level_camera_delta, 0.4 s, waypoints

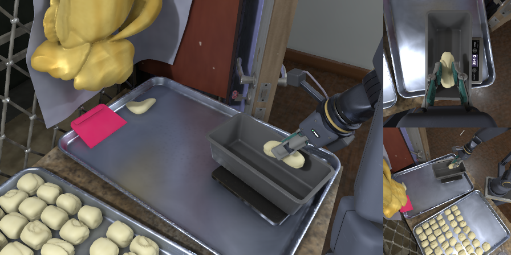R 202 465 482, -36 87 34, 68 0 73, 24. Camera 600, 3 66 75, 100 -5 0

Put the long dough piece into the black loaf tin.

R514561489498501499499
